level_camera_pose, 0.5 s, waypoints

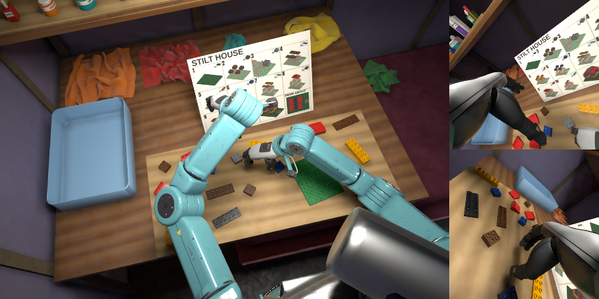R 52 1002 459, 0 100 0, -96 0 29, 46, tips 15 16 124, 24 78 125, 7 77 125. L -47 793 507, 0 100 0, 58 0 -82, 96, tips 15 12 123, 21 -106 124, 4 -106 125. Base. Camera 1851, -6 89 46, 100 7 0
R513750365500600500404500529046t500500500i500500500m500500500 L488698377500600500558500418096t500500500i500500500m500500500 B500500500

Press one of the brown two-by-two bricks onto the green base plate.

R510749360500600500408500540046m500501500 B500499500
